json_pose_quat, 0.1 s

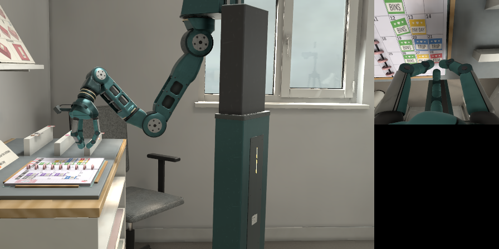R 335 329 936, 1 0 -100, 6 -100 0, 13, tips 0 -15 152, 13 7 153, -13 7 153. Base. Camera -799 1478 1205, 52 -84 -12, -85 -53 2
{"arm": {"position": [0.335, 0.329, 0.936], "rotation": [0.001, -1.000, -0.031, -0.003], "gripper": 0.013, "thumb": [0.000, -0.015, 0.152], "index": [0.013, 0.007, 0.153], "middle": [-0.013, 0.007, 0.153]}, "base": [0.000, 0.000, 0.000]}

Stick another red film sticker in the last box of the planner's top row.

{"arm": {"position": [0.341, 0.319, 0.937], "rotation": [0.008, -0.999, -0.031, -0.014], "gripper": 0.019, "thumb": [0.000, -0.019, 0.152], "index": [0.017, 0.009, 0.153], "middle": [-0.017, 0.009, 0.153]}}
